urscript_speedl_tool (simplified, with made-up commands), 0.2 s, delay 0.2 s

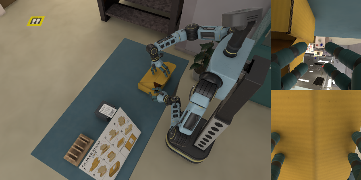R 152 1157 894, 33 92 -22, 76 -40 -51, 103, tips 19 -60 131, 19 60 131, -19 60 131, -19 -59 131. L 87 1222 756, -64 43 63, -67 8 -74, 24, tips 18 20 131, 19 -20 131, -19 -20 131, -19 20 131. Base. Camera 2121, -3 84 54, 100 4 0

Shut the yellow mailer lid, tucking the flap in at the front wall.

right: speedl(in_tool([0.000, 0.000, 0.000, 0.00, 0.00, 0.00]), a=5)
right: rq_move(17)
right: set_thumb([0.000, 0.000, 0.000])
right: set_index([0.000, 0.000, 0.000])
right: set_middle([0.000, 0.000, 0.000])
right: set_ring([0.000, 0.000, 0.000])
left: speedl(in_tool([-0.012, 0.026, 0.024, 0.14, 0.59, -0.17]), a=5)
left: rq_move(199)
left: set_thumb([0.000, 0.000, 0.000])
left: set_index([0.000, 0.000, 0.000])
left: set_middle([0.000, 0.000, 0.000])
left: set_ring([0.000, 0.000, 0.000])
set_base([0.000, 0.000, 0.00])
